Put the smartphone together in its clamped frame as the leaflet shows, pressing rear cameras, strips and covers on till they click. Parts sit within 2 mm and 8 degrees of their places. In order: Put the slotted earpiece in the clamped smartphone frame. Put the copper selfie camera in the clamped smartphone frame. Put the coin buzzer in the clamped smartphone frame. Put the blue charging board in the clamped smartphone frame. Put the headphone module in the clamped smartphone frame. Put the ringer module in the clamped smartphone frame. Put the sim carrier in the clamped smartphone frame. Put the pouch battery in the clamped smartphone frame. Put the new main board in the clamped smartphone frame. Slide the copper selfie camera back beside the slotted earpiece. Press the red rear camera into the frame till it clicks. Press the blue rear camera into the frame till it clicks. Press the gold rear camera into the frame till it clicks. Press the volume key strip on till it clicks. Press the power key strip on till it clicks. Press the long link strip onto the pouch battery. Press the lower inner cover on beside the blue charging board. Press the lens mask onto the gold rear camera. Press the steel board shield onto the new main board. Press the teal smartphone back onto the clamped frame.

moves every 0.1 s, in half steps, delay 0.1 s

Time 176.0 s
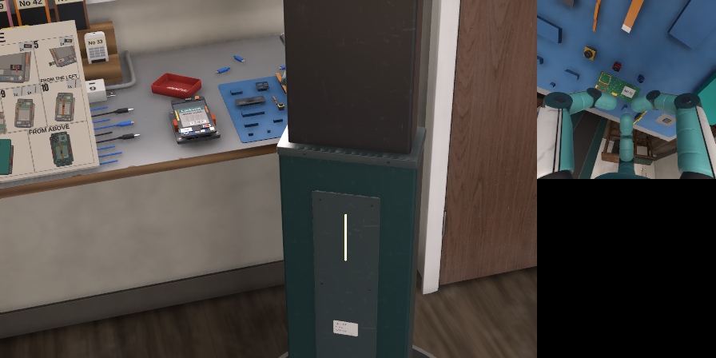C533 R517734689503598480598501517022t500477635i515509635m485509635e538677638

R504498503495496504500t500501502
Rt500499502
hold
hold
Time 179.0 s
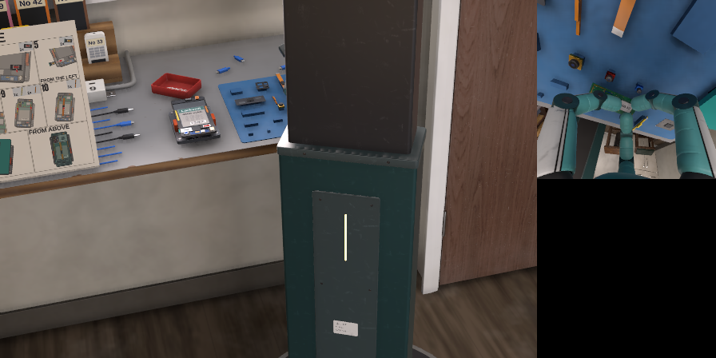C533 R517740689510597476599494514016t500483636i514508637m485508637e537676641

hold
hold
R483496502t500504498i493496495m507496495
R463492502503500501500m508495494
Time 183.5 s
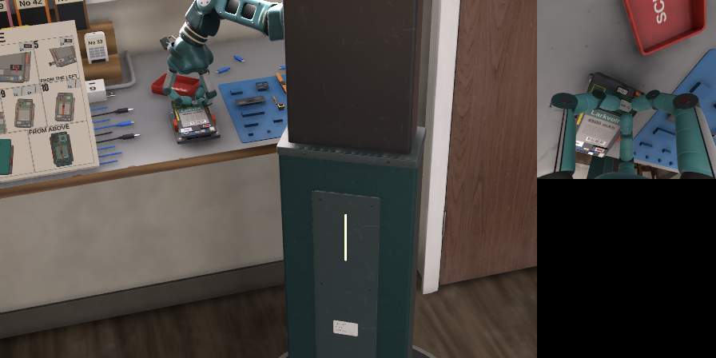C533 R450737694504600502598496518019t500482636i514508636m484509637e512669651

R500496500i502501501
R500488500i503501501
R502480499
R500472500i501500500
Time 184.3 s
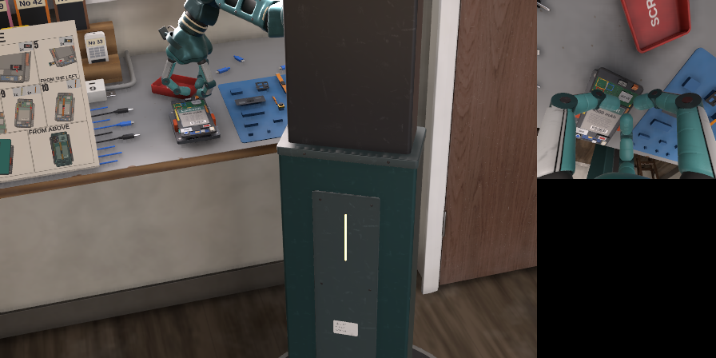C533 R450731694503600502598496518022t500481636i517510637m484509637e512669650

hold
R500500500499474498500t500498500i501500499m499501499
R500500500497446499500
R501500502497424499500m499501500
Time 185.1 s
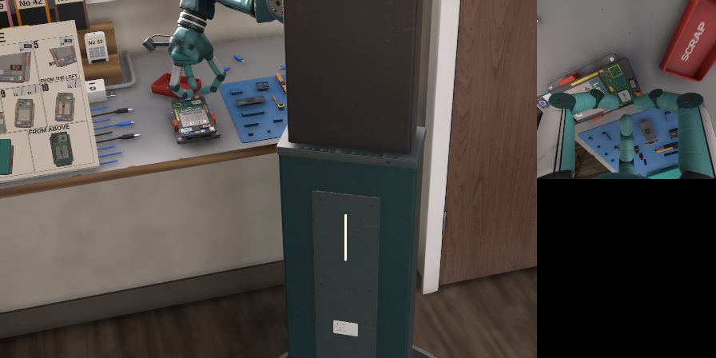C533 R450731695501600503551496586024t500479636i518510636m482510637e503661661

R500500500504402505500
R500500500506404504500
R499500498507404501500
R499500498508402498500
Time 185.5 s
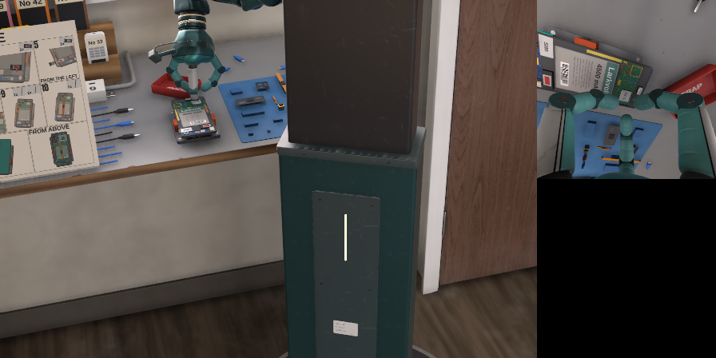C533 R450732695495600506483493598024t500479636i518510636m482510637e496654665

R499500498507402497500
R500500500506404495500
R500500500505404496500
R499500498505402496500
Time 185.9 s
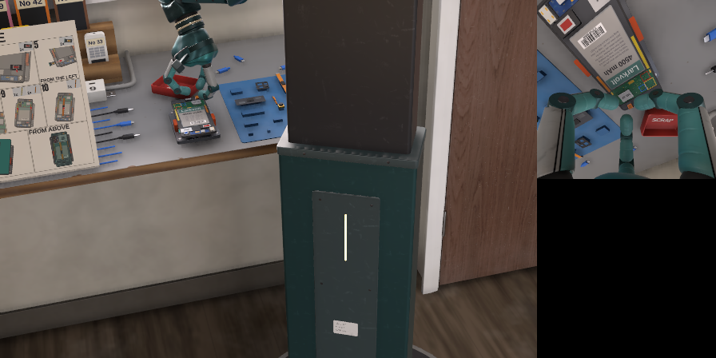C533 R450732695493600507423490563024t500479636i518510636m482510637e489650663

R499500498505402493500
R499502498507404492500
R500502500506404495500
R500500500506402495500
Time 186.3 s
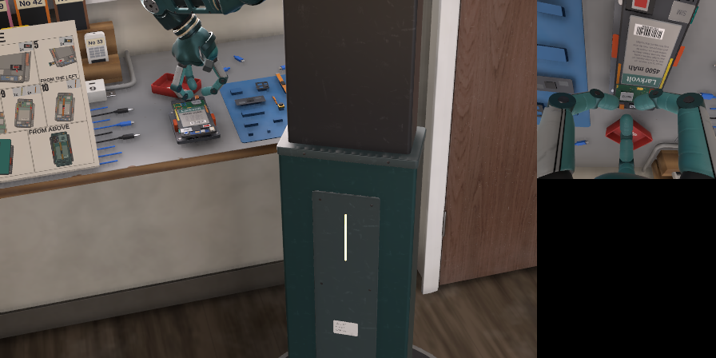C533 R450732695493600506400493507024t500479636i518510636m482510637e488652659

R502500499504402494500
R501502497500404491500
R500502500499404489500
R498502501497402490500
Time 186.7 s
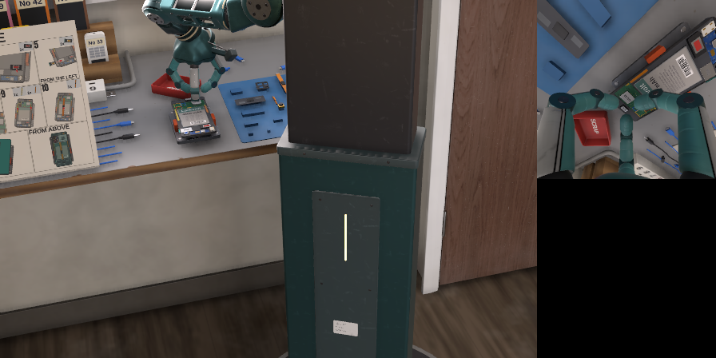C533 R450732695496600501426498433024t500479636i518510636m482510637e495661649

R500502500497402493500
R502500499493404495500
R503502501491406495500
R502506508485412501500
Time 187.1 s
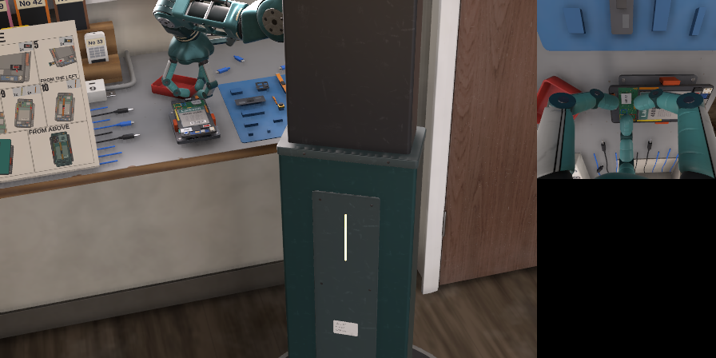C533 R450732694501600496478497402024t500479636i518510636m482510637e501666646

R500510513479426503500
R502518517481456502500
R502522517487484502500
R502516508494498501500
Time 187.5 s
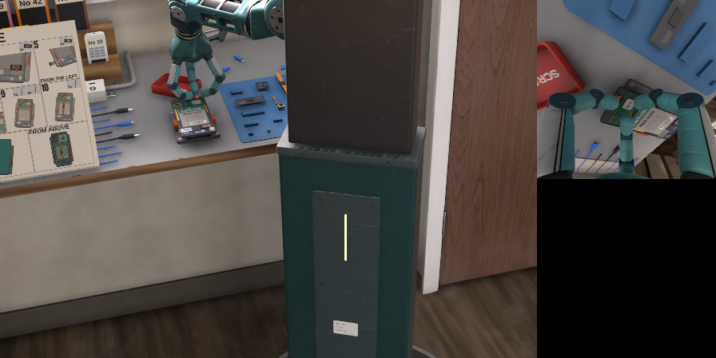C533 R450735697504599485521484404024t500479636i518510636m482510637e504666649

R502506499
R503500492
R502498490
R503500492
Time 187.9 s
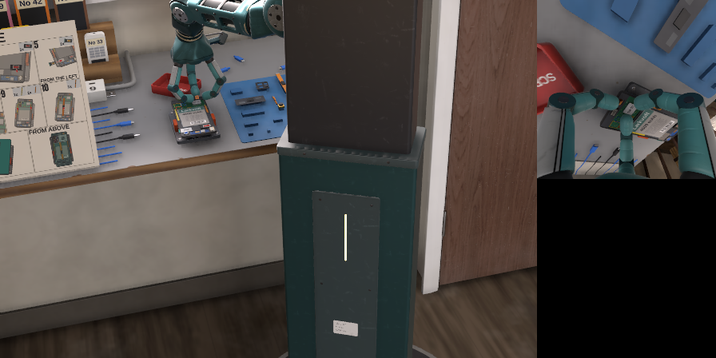C533 R450736697504599483522483404024t500479636i518510636m482510637e504666650

hold
hold
hold
R498496501
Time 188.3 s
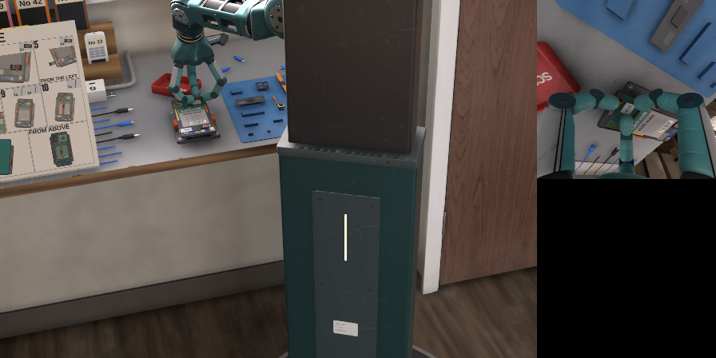C533 R451737696504599483522483404024t500479636i518510636m482510637e505666650

R499492503
R499482507508500503500
R498474510517500503500
R498474510522500505500
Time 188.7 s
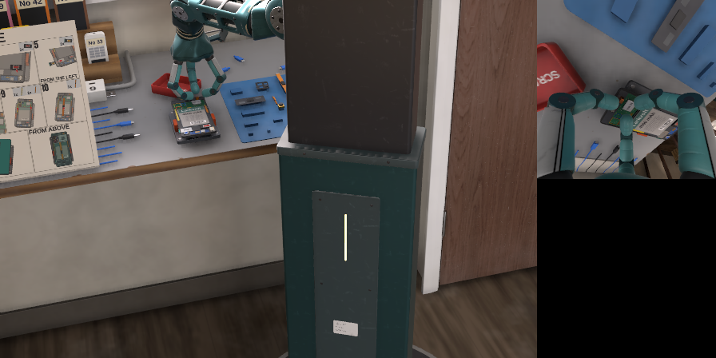C533 R450733697503599489522489403024t500479636i518510636m482510637e506667648

R498480510522500505500
R499490507515500504500
R499496503
hold
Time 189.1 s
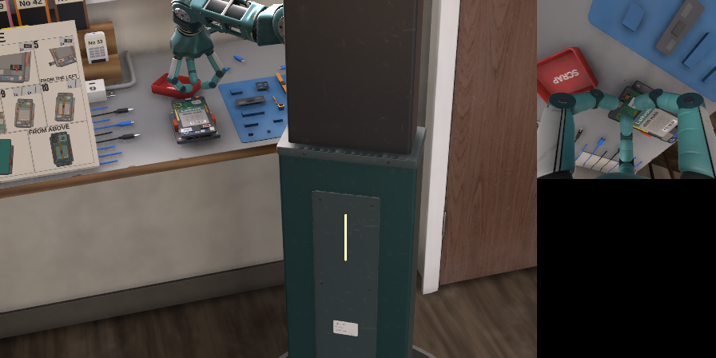C533 R450730699500600500522500402024t500479636i518510636m482510637e508669645

hold
hold
hold
R500502500500526500500t500505500i496498500m504497500
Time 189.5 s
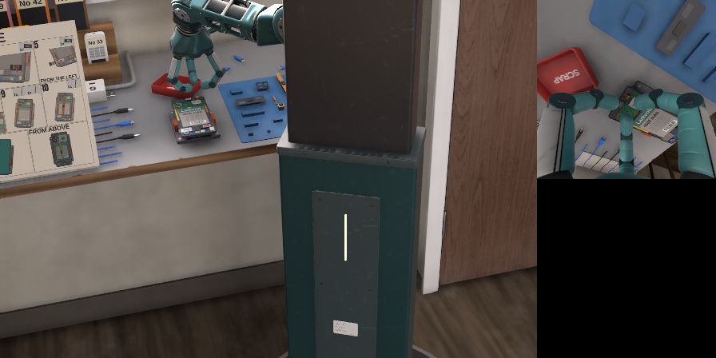C533 R450730699500600500522500402024t500479636i518510636m482510637e508669645

R500502500500552500500
R498500501500574500500t500505500
R500502500500586500500t500502499i497498499m503498498
R498502501500590500500t500506496i492495495m509495494
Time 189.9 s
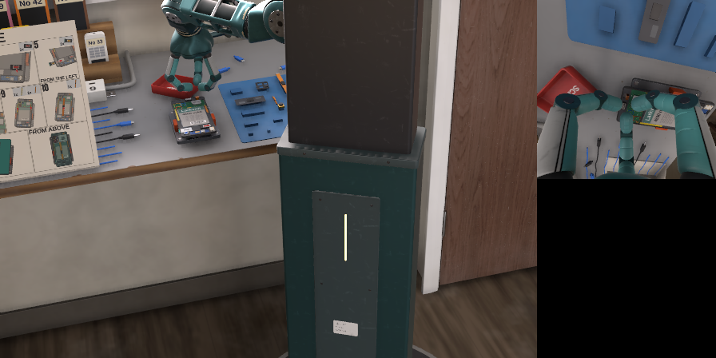C533 R450731699500600500481500402015t500485636i514508636m486508637e504667646

R500502500500586500500t500500499i498499499m502499499
R500502500500570500500t500503498i495497497m505497497
R500504500499550498500t500497502i503502503m496502503
R500502500499528498500t500498502
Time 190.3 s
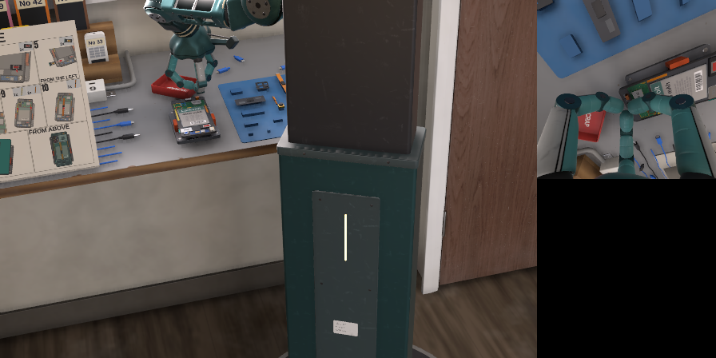C533 R450732699500600500429500429006t500487634i509505634m491505633e492658653

hold
hold
R500508500
R501516502
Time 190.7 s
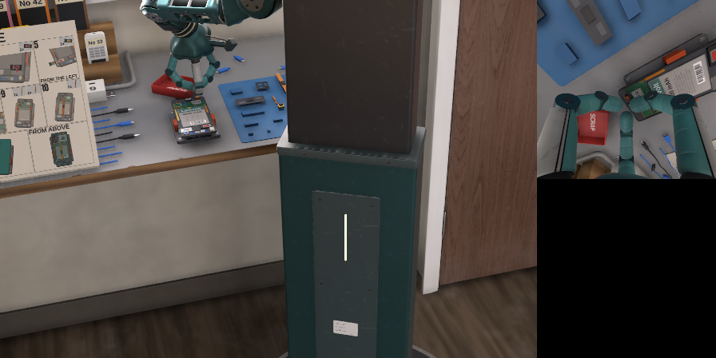C533 R450732699500600500426500432013t500485636i512507636m488507636e491657654

R501518502
R500516500
R500514500
R500510500
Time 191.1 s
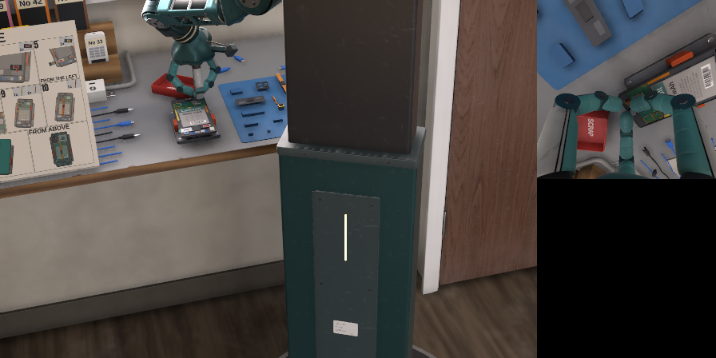C533 R450736699500600500426500432013t500485636i512507636m488507636e490655655

R500506500
hold
R500502500
hold
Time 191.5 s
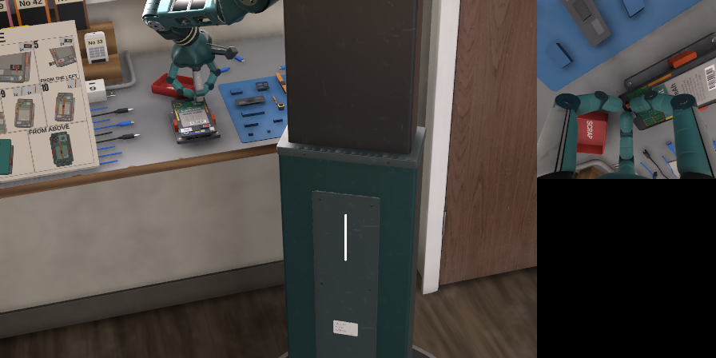C533 R450737699500600500426500432013t500485636i512507636m488507636e489654655

Rt500505500i496498500m504498500
hold
Rt500505500i496498500
Rt500505500i496498500m504498500
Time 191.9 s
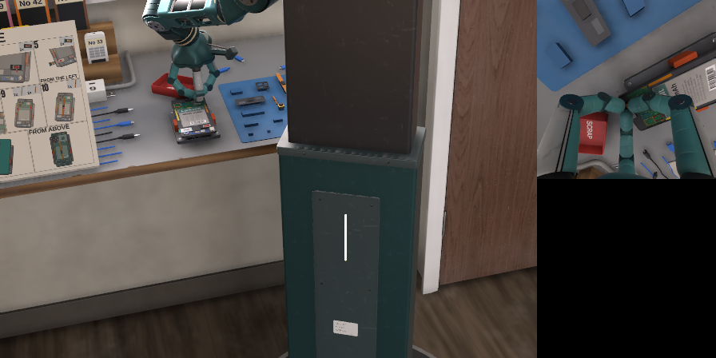C533 R450737699500600500426500432005t500490636i509505636m491505636e489654655

Rt500504500i496498500m504498500
Rt500499500i498499500m504498500
Rt500501498i497498498m502499498
Rt500503496i495497495m504498495
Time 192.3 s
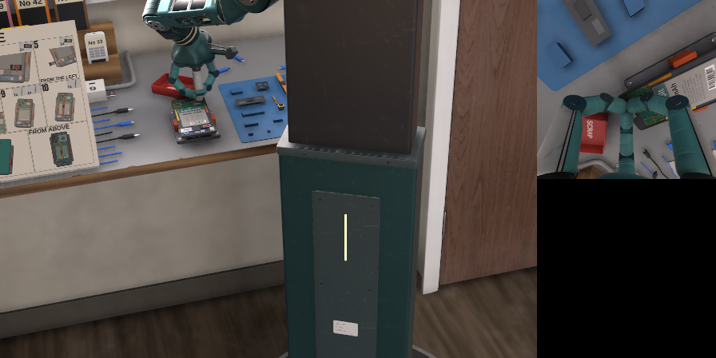C533 R450737699500600500426500432002t500490637i508505637m492504637e489654655

R500500500m504498496
R500496500t500504498
R500492500i496497497
R500490500
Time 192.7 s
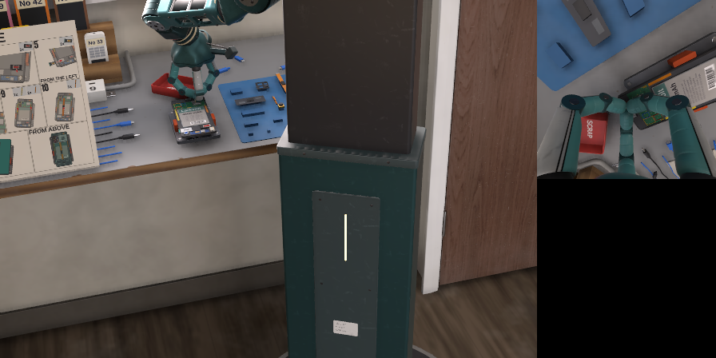C533 R450736699500600500426500432002t500490636i508505636m492505636e489654655

R502488499
R500486500
R500490500
hold
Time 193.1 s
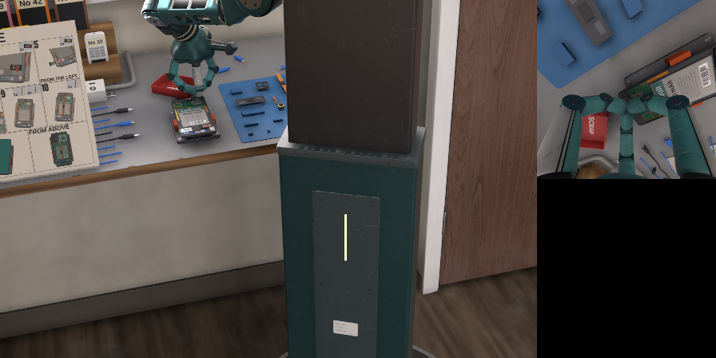C533 R450734699500600500426500432002t500491637i508505637m492505636e490656654

hold
R502500495
R501498488
R502500477
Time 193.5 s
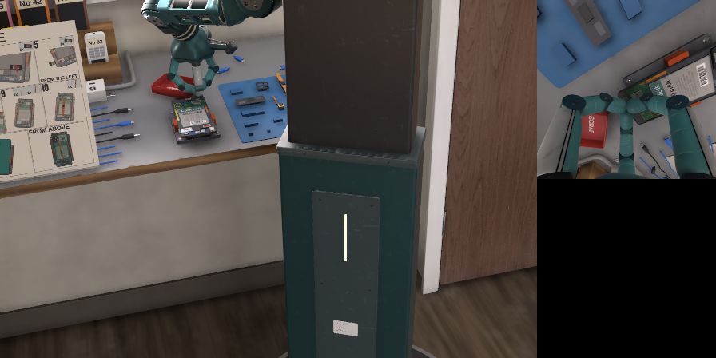C533 R450734699500600500426500432002t500491637i508505637m492505636e491656654

R502500468
R505500460
R505500455
R504502458
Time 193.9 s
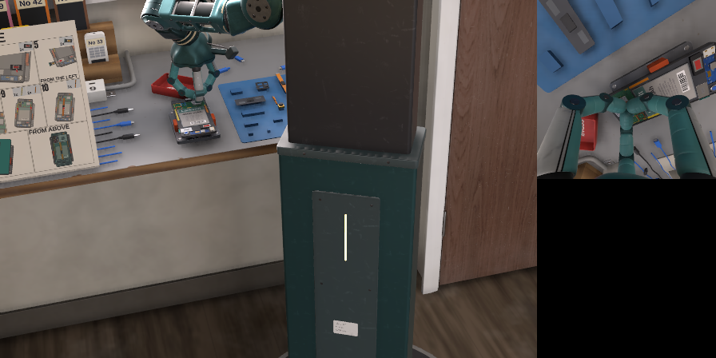C533 R451733692500600500426500432002t500491637i508505637m492505636e493660649

R502502463
R503504474
R503506483
R501506493
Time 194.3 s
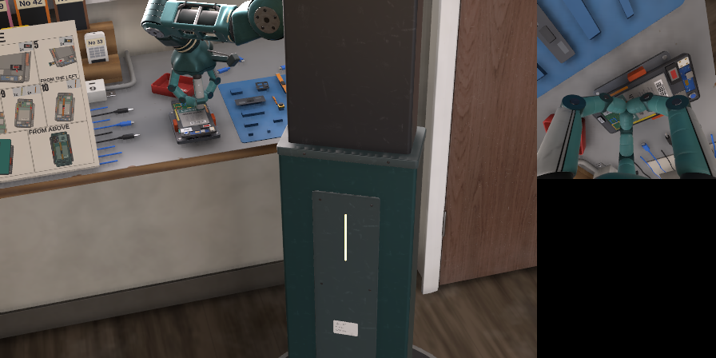C533 R451734684500600500426500432002t500491637i508505637m492505636e497664644

R499508498
hold
R500504500
hold
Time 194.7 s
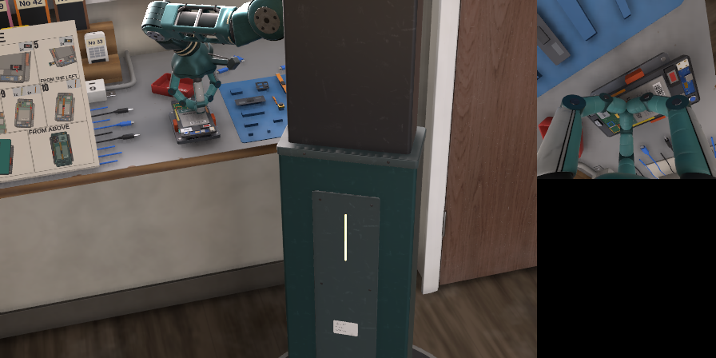C533 R451736684500600500426500432002t500491637i508505637m492505636e496664644

Rt500503498i497498497m503498497
Rt500501499i499499499m501499499
R500502500t500499500i501500500m499500500
Rt500498500i501501500m499501500
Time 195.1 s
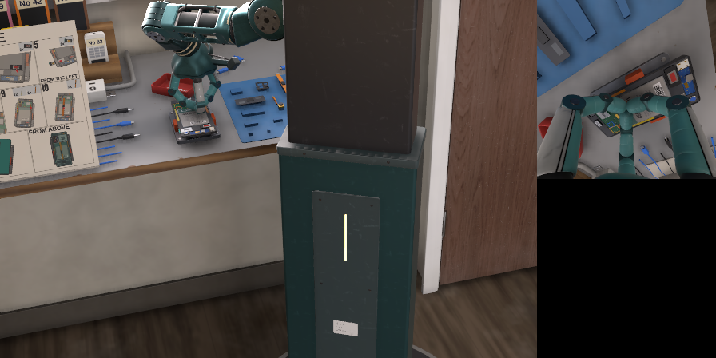C533 R451736684500600500426500432002t500490637i508505636m492505636e496664644

Rt500497500i502501500m498501500
Rt500497500i503502500m497502500
Rt500496500i504503500m496502500
hold
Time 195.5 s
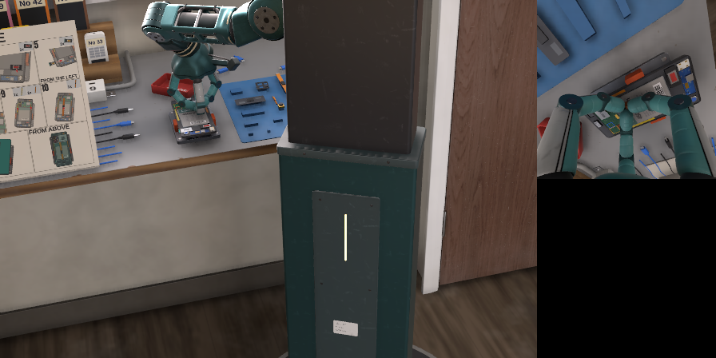C533 R451736684500600500426500432008t500487637i510506636m490506636e496664644

hold
hold
hold
R499498503
R500498504
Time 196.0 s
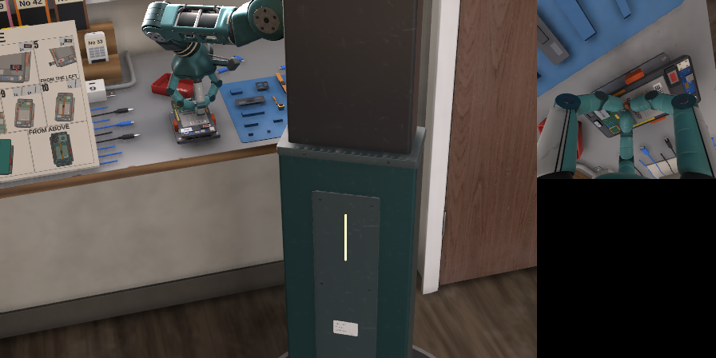C533 R451736684500600500426500432013t500485637i513508636m487507636e496664644

R499498507
R499500507
R498498505
R498498505
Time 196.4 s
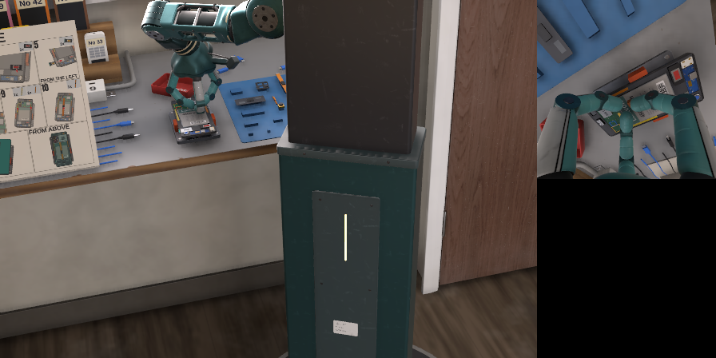C533 R451736685500600500426500432014t500485637i513508636m487507636e496663645

R498498505
R500500504
R500500504
R500498504
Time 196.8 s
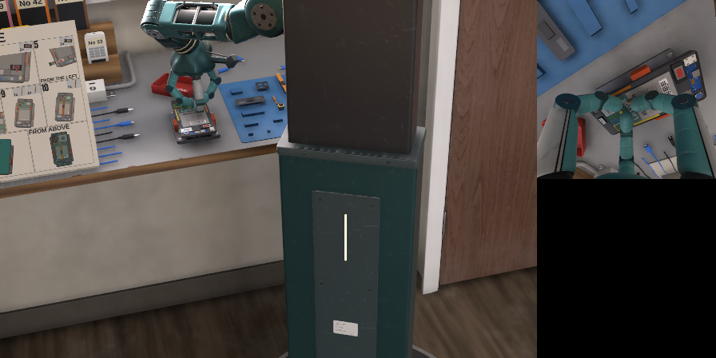C533 R451735687500600500426500432014t500485637i513508636m487507636e495662646

R500498504
R501496502500496500500
R499490498500472500500
R500484496500446500500
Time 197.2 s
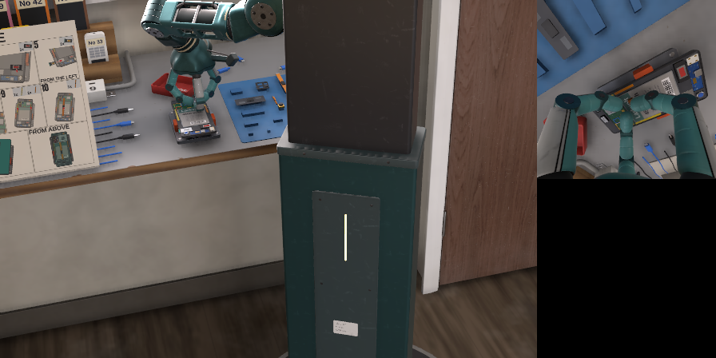C533 R451735687500600500429500430014t500485637i513508636m487507636e495662646

R503484492500422500500
R503488492501410502500
R504490494501410502500
R503492496500418500500
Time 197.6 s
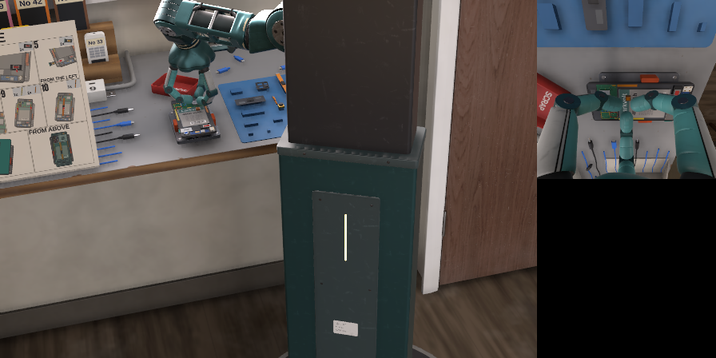C533 R451731685500600500486500401014t500485637i513508636m487507636e507670639

R503494496500434500500
R501496497501452502500
R501498497501474502500
hold
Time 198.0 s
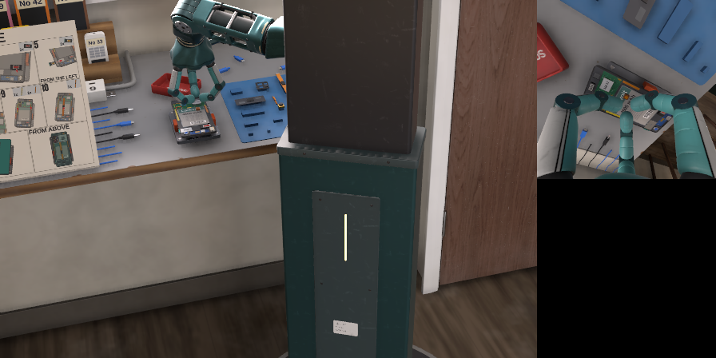C533 R451730685500600500521500402014t500485637i513508636m487507636e513673637

hold
hold
R500506500
R500514500
R500520500
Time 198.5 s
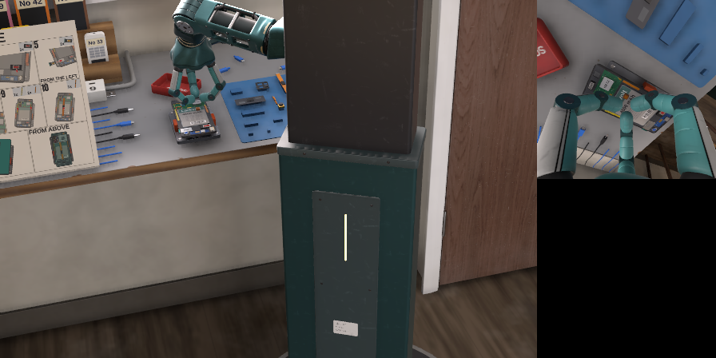C533 R451731685500600500522500403014t500485637i513508636m487507636e514673637

R500524500500502500500
R500520500
R500514500
R498508501
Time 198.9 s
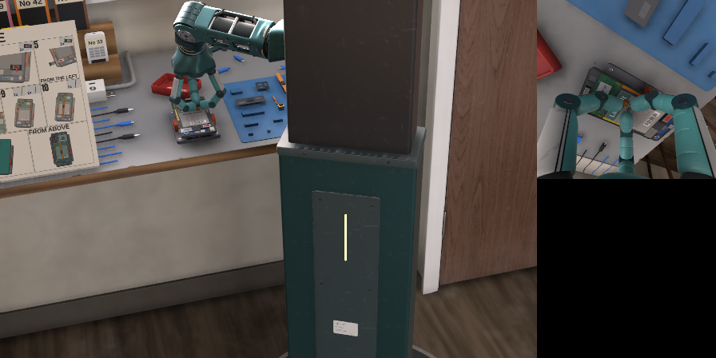C533 R451736685500600500522500402014t500485637i513508636m487507636e513673637

hold
hold
Rt500503500i498499500m502499500
R502502499t500505500i496497500m504498500
Rt500505500
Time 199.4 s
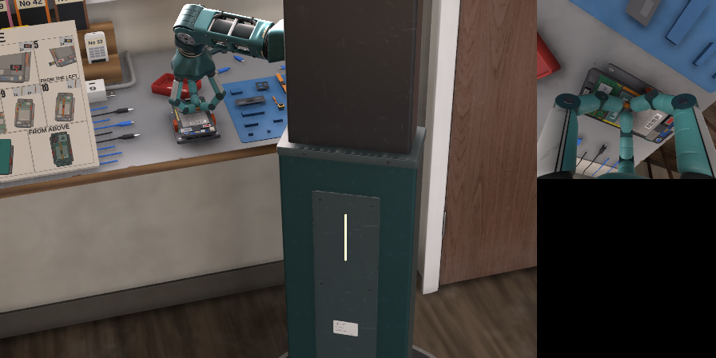C533 R451736685500600500521500402013t500485637i513507636m487507636e513673637

Rt500505500i496497500m504497500
Rt500505500i495497500m504497500
Rt500500499i498499499m501499499
Rt500502497i496498496m504498496
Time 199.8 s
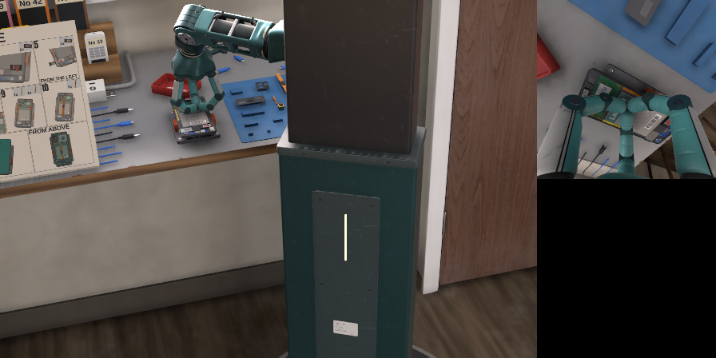C533 R451736685500600500521500402004t500491637i509505637m491505637e513673637

Ri495497495m505497495
R501500502
R501496502
R500494500
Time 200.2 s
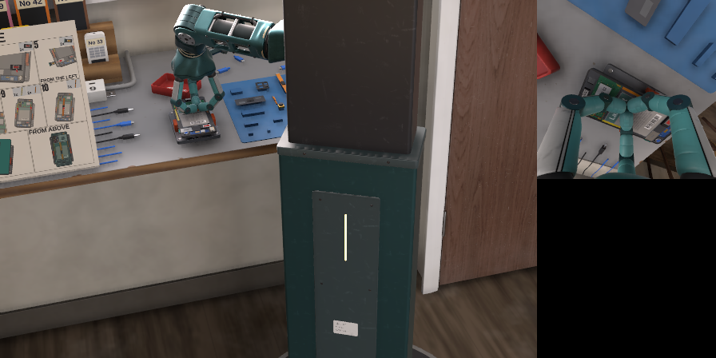C533 R451736685500600500522500402004t500490636i509505637m491505637e513673637

R500490500
R500488500
R500486500
R500488500
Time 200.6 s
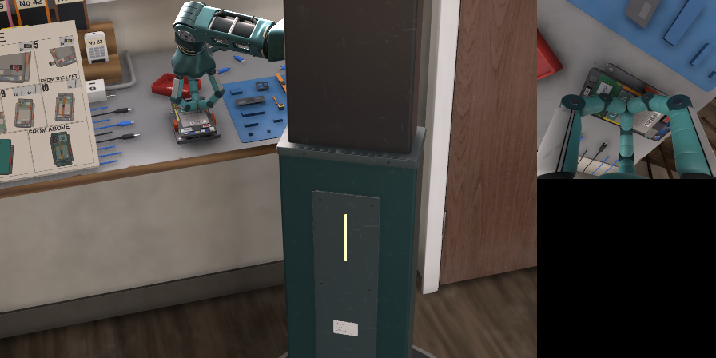C533 R451734685500600500521500402004t500490636i509505637m491505637e513673637

R500492500
hold
hold
hold
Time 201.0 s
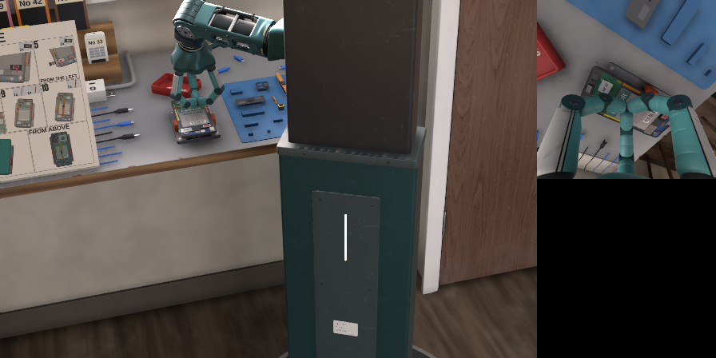C533 R451733685500600500521500402004t500490636i509505637m491505637e513673637

R498500519498500501500t500504498i494497495m507496495
R497500539496500502500i493496494m507496494
R496500557495500504500t500504497
R496504562495500507500
R497510548
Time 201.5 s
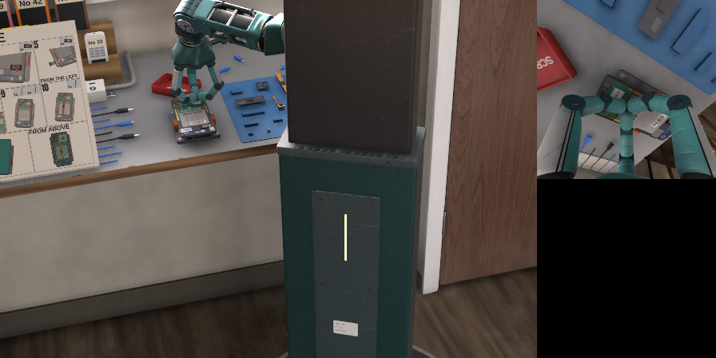C533 R450733692498600498522498402004t500490636i509505636m491505636e511671641

R498512528499500503500
R501508511
R501502502
hold
